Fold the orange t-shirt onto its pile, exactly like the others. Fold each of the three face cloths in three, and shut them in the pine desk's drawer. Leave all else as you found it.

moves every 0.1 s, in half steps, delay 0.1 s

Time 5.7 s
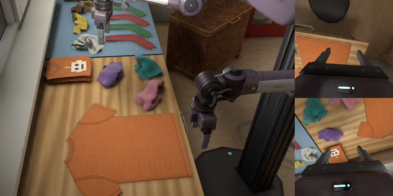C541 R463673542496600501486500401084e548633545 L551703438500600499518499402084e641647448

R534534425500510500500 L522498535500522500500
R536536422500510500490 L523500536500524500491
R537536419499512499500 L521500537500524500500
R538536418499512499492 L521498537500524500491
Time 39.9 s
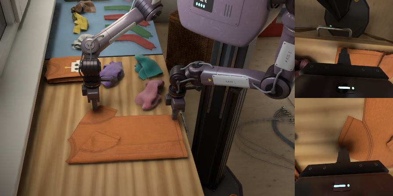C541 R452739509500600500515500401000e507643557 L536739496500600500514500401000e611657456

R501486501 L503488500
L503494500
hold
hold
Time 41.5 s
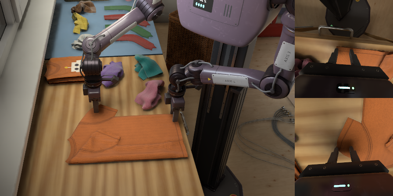C541 R453739509500600500514500401036e508643557 L536739498500600500514500401036e610657457

R503504500
R501504499 L503502500
R500504500 L501504499
hold
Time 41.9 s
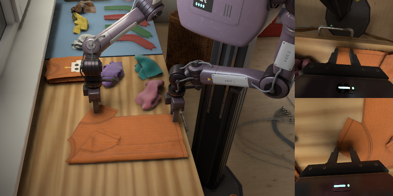C541 R453739509500600500514500401036e508643557 L536739498500600500514500401036e610657457

hold
L501504499
hold
R503504500
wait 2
R503504500500500500495 L501504499501500501495
R501502499 L503504497
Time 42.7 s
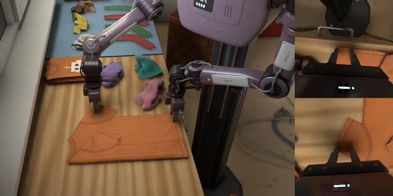C541 R453739509500600500514500401036e508643557 L536739498500600500514500401036e610657457

R503504497500500500490 L503506494500500500490
R503504494 L503504494
R503502497500500500496 L503504494500500500490
R504504496 L503504494
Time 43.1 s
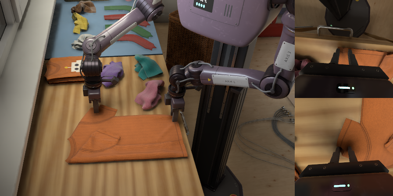C541 R453739508500600500515500401022e508643557 L536739497500600500514500401023e610657457

R503504497500500500495 L503506494500500500495
R503504494 L503506494
R503504494501500499496 L503504494500500500495
L504506493
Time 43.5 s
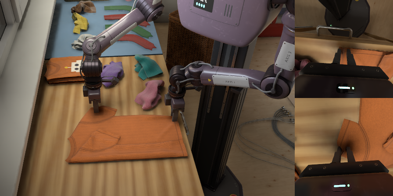C541 R453739507500600500515500401014e508644556 L536739497500600500514500401013e611657457

R503504494500502500493 L504506493500498500493
R504504493500502500493 L505506490500498500494
R506504495500500500500 L503506492
hold
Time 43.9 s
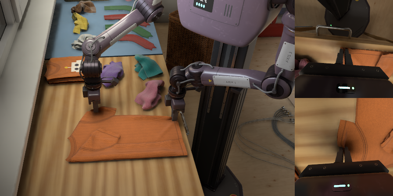C541 R453739506500600500514500401005e508644556 L536739496500600501514501401005e611657456

hold
L503504494
R504506499
hold
L504504496
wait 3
Le498502486
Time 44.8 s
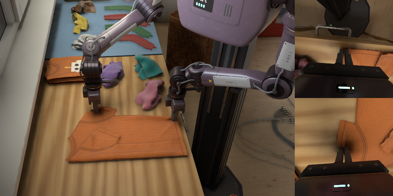C541 R453739506500600500514500401005e508644556 L536739496499600501514501401006e611657456

Le492504471
Le491502467
Le488502470
Le485500470
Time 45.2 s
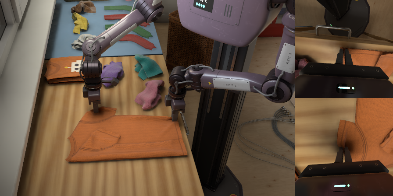C541 R453739506500600500514500401005e508644556 L536739496499600500514500401006e610657451

Le482500473
L503504497e481500474
Le478500477
Le474498478
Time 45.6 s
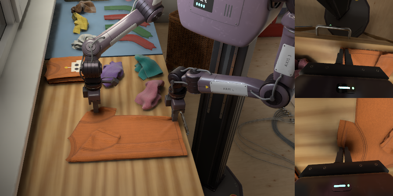C541 R453739506500600500514500401005e508644556 L536739495499600500514500401006e606657445

Le471496478
R504502499 L503504497501500499500e474496481
R504492496506500500500 L503500497504500499500e489498488
R504482493508500500500 L503496494506500500500
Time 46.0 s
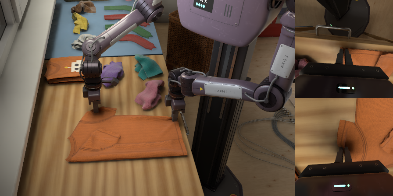C541 R453739506500600500514500401005e508644556 L536739495499600501514501401006e601657441

R505472490510500502500 L504494496508500500500
R505466487510500502500 L504492499510500502500
R505466485510500502500 L503490497510500502500
R503466483511500503500 L503490494511500503500
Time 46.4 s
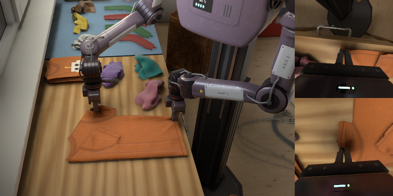C541 R454734504499600507514507401005e508646553 L536738495499600507514507401005e603657439

R502466479513500502500 L503490494513500502500
R504466475513500502500e521534428 L503490494513500502500
R507466469513500502500e538538409 L503488494513500502500
R508466465516500502500e544532401 L503488492513500502500
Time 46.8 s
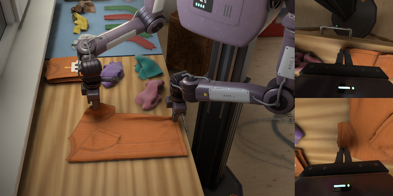C541 R454727499498599516514516402005e511652543 L536736494498599516514516402005e608657439

R507468461516500502500e535522412 L503490492516500502500
R507472458516500502500e520512437 L503490492516500502500
R508476456516500502500e504506458 L503492492514500503500
R509478454517500503500e492504471 L502492490514500503500
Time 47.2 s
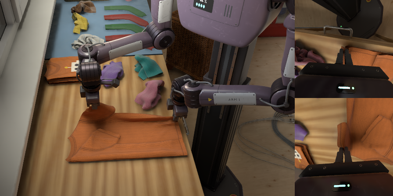C541 R455720490496596526514526405005e518657525 L537733491496596526514527405005e612657440

R509482451517500503500e482504475 L503494489516500502500
R510488449516500502500e474502472 L505496487516500502500
R509494448514500503500e467500473 L505498487516500502500
R509500448514500503500e461500473 L505498487516500502500
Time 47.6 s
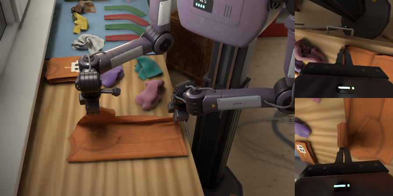C541 R457717479495592538513538409005e516657518 L537732489495593537513538408005e615656439

R509506451516500502500 L505500490516500502500
R507510452516500502500 L503502492516500502500
R507514455514500503500 L502502490514500503500
R508518459513500502500 L502502490514500503500
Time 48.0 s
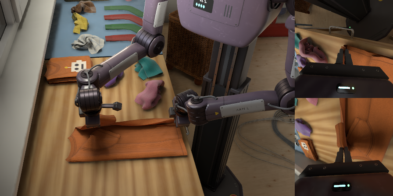C541 R458718467493586550512551415004e505656509 L537732486493587549512550414005e616656438

R507522463513498502500 L504506493516500502500
R507524466513498502500 L503506492513500502500
R505526470511500503500 L503506494513500502500
R505528473511500503500 L503506494513500502500
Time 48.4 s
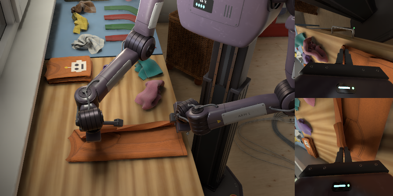C541 R459723460492581558512559420004e499654502 L538733484492582557511558419005e616656437

R505528479510500502500 L502506496513500502500
R505528482510500502500 L502508496511500503500
R505526487510500502500 L503508497510500502500
R505524490508500500500 L503506500510500502500
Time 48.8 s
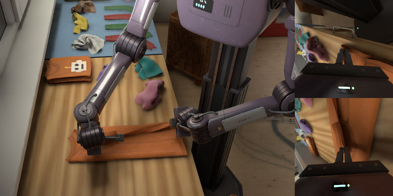C541 R460730455490575565511566426004e492649492 L538735483490576564511565425005e614656436

R506524492507500499500e484464439 L500506500510500502500
R502520493507500502500 L501506499507500502500
hold
R501500501
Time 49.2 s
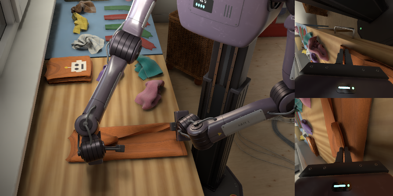C541 R460735453490570570510571430004e488642479 L538736483490571570510570430005e612656435

hold
hold
hold
hold
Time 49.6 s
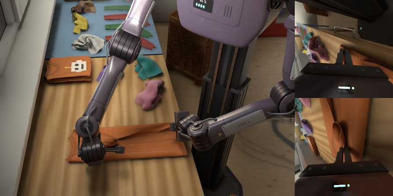C541 R460735453490570570510571430004e488642479 L538736483490571570510570430005e612656435

hold
hold
hold
hold
R501494499499500501512 L501496499501500499511
